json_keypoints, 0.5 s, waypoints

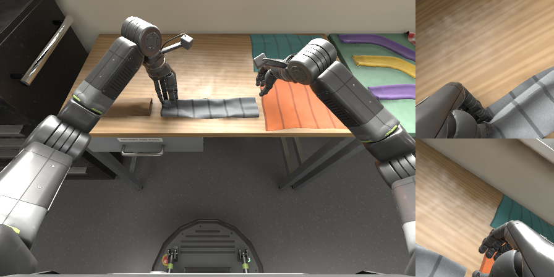R 586 -177 830, 6 14 -99, 100 1 6, 28, tips 15 25 125, 21 68 125, 4 68 125, -12 69 122, -28 71 109. L 554 111 801, -50 -15 -85, -86 -1 51, 0, tips 11 -42 124, 19 -52 126, 3 -52 127, -13 -47 122, -28 -49 109. Base. Head 0 52. Camera 133 -1 1272, 50 0 -86, 0 -100 0
{"right": {"points": [579.3, -194.5, 948.9, 562.5, -177.6, 828.9, 610.0, -177.2, 831.7], "thumb": [14.7, 25.3, 124.6], "index": [21.3, 67.8, 125.3], "middle": [4.0, 68.1, 125.1], "ring": [-12.4, 69.0, 121.6], "little": [-27.9, 70.9, 109.3]}, "left": {"points": [613.5, 129.1, 902.9, 544.9, 111.3, 805.6, 562.2, 111.4, 795.5], "thumb": [11.4, -41.5, 124.2], "index": [19.2, -51.9, 125.9], "middle": [3.4, -51.7, 127.4], "ring": [-12.7, -47.3, 122.1], "little": [-27.7, -49.1, 109.4]}, "base": [0.0, 0.0, 0.000], "head": [0.000, 0.907]}

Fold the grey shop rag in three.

{"right": {"points": [579.3, -194.6, 948.7, 562.5, -177.8, 828.7, 609.9, -177.4, 831.6], "thumb": [14.9, 25.9, 124.3], "index": [21.3, 67.9, 125.2], "middle": [4.0, 68.2, 125.1], "little": [-27.9, 71.1, 109.3]}, "left": {"points": [606.2, 133.0, 915.2, 549.0, 115.3, 810.3, 574.3, 115.4, 800.0], "thumb": [16.4, -35.8, 124.8], "index": [21.2, -58.0, 125.6], "middle": [3.9, -57.4, 124.9], "ring": [-12.7, -56.5, 121.6], "little": [-27.6, -57.9, 109.4]}, "head": [-0.002, 0.906]}
